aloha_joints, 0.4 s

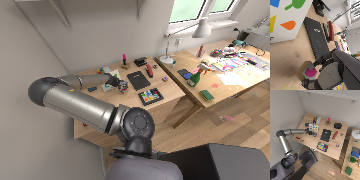R joints 108 5 -61 113 -139 27 -135, 198 -511 848, -16 12 -98, -60 -80 0, 22, tips 12 14 104, 13 61 105, 5 37 59, -8 34 53. Torso joints 743. Base. Head -83 52. Camera 60 -77 1409, 7 -61 -79, -99 -12 0
[1.886, 0.092, -1.062, 1.977, -2.424, 0.469, -2.363, 0.27, 0.012, 0.014, 0.104, 0.013, 0.061, 0.105, 0.005, 0.037, 0.059, -0.008, 0.034, 0.053, 0.743, 0.000, 0.000, 0.000, -1.451, 0.902]

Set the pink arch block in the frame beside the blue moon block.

[2.036, 0.216, -1.234, 2.094, -2.462, 0.450, -2.491, 0.09, 0.014, 0.032, 0.101, 0.015, 0.044, 0.101, 0.005, 0.037, 0.055, -0.008, 0.034, 0.050, 0.743, 0.000, 0.000, 0.000, -1.451, 0.902]
